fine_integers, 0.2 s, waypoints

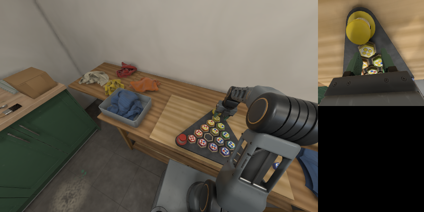R 523 -33 74, -1 -1 -100, -3 -100 1, 49. Base. Camera 12 195 635, 60 23 -76, 36 -93 0
52330,-3279,7369,31338,-524,-167,4901,0,0,0

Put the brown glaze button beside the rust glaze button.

52095,-7115,9863,31339,160,-165,4901,6,0,-5
